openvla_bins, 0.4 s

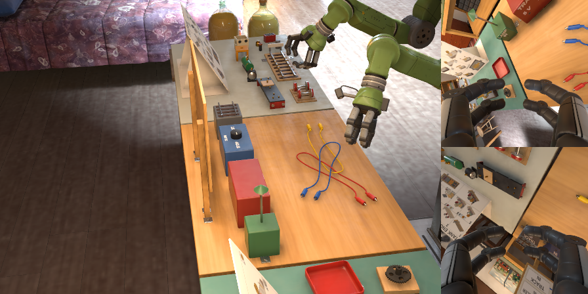R 253 -300 1933, -55 57 61, 40 82 -41, 28, tips 18 -22 131, 18 22 131, -18 22 131, -18 -22 131. L 344 -3 1417, -28 96 -3, 36 14 92, 28, tips 18 22 131, 18 -22 131, -18 -22 131, -18 22 131. Base. Camera 970, -5 -86 -51

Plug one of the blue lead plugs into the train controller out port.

133 134 120 113 138 138 57 128 128 128 128 128 128 128 128 128 128 128 128 128 128 128 128 128 128 57 128 128 128 128 128 128 128 128 128 128 128 128 128 128 128
